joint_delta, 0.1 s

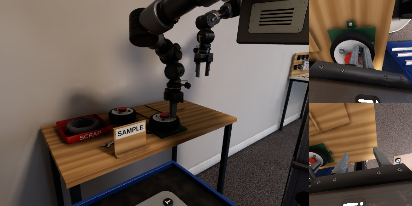R joints 95 44 -116 118 -68 -7 -3, 440 -299 1067, 0 0 -100, -26 -96 0, 70. L joints 70 0 -110 83 -67 -17 51, 430 17 915, 0 0 -100, -85 53 0, 13. Torso joints 945. Base. Camera -46 770 1255, 59 -75 -30, -79 -62 1

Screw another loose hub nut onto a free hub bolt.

R499500500499501500499500 L532485440511548534255497 B500500500
